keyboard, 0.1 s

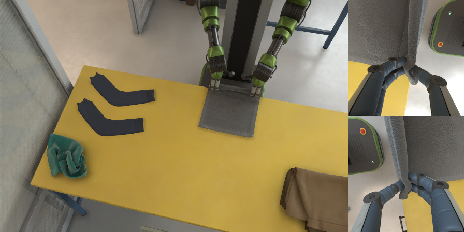R 170 1482 974, -3 99 -15, -23 -15 -96, 0, tips 0 -7 142, 12 10 145, -12 11 145. L 368 1483 926, -4 99 -15, 23 15 96, 0, tips 0 9 146, 12 -7 147, -12 -6 147. Base. Camera 2328, -3 88 47, 100 3 0

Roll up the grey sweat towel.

R> a1 f3 s3 i2 L> a1 f3 s4 i2 l1
